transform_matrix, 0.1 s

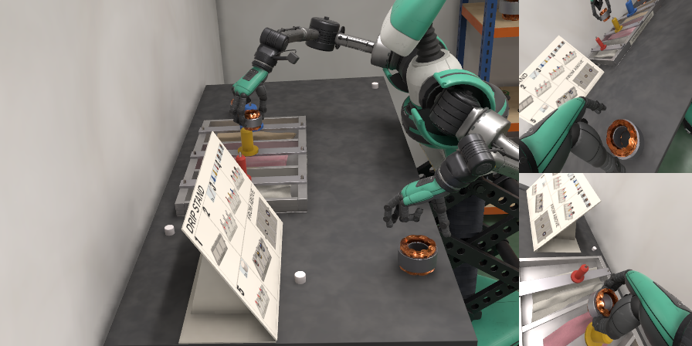R 586 36 183, 0 1 -100, 81 59 1, 47, tips 16 17 124, 24 80 125, 6 79 125, -10 43 56, -22 42 51. L 239 515 107, 1 0 -100, -87 49 -1, 96, tips 15 12 123, 24 -104 125, 6 -106 125, -10 -41 66, -22 -39 60. Base. Camera 539 1632 845, 2 -89 -46, -100 1 -7
right matrix: -0.588 0.809 0.005 0.586 0.809 0.588 0.008 0.036 0.003 0.008 -1.000 0.183; gripper: 0.047; thumb: 0.016 0.017 0.124; index: 0.024 0.080 0.125; middle: 0.006 0.079 0.125; ring: -0.010 0.043 0.056; little: -0.022 0.042 0.051
left matrix: -0.488 -0.873 0.010 0.239 -0.873 0.488 -0.002 0.515 -0.003 -0.010 -1.000 0.107; gripper: 0.096; thumb: 0.015 0.012 0.123; index: 0.024 -0.104 0.125; middle: 0.006 -0.106 0.125; ring: -0.010 -0.041 0.066; little: -0.022 -0.039 0.060
base: 0.000 0.000 0.000

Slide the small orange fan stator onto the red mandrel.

right matrix: -0.587 0.809 0.011 0.596 0.809 0.587 0.012 0.072 0.003 0.016 -1.000 0.185; gripper: 0.033; thumb: 0.019 0.054 0.113; index: 0.023 0.061 0.122; middle: 0.006 0.062 0.120; ring: -0.011 0.042 0.056; little: -0.021 0.041 0.052
left matrix: -0.488 -0.873 0.011 0.238 -0.873 0.488 -0.003 0.515 -0.003 -0.011 -1.000 0.108; index: 0.024 -0.105 0.124; middle: 0.006 -0.105 0.125; little: -0.021 -0.039 0.060
